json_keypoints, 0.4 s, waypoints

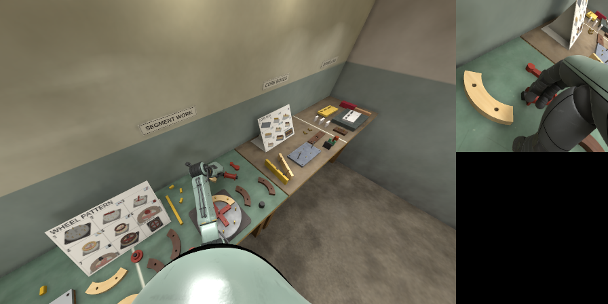R 686 -3 109, 11 8 -99, 66 -75 1, 57, tips 19 18 148, 31 94 150, 8 94 149, -14 48 79. Base. Head -9 45. Camera 110 -12 896, 70 -11 -71, -15 -99 0
{"arm": {"points": [672.5, -12.6, 227.8, 660.3, 26.0, 108.3, 711.3, -32.3, 109.4], "thumb": [19.5, 17.8, 148.4], "index": [30.8, 94.0, 150.0], "middle": [8.1, 94.4, 149.3], "ring": [-13.6, 48.1, 79.2]}, "base": [0.0, 0.0, 0.000], "head": [-0.150, 0.787]}

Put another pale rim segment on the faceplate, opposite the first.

{"arm": {"points": [737.4, 17.3, 213.6, 741.7, 59.9, 95.0, 777.2, -8.9, 96.9], "thumb": [19.7, 17.7, 148.1], "index": [30.8, 93.9, 150.0], "middle": [8.1, 94.1, 149.3], "ring": [-13.7, 48.1, 79.5]}, "base": [0.1, 0.0, 0.000]}
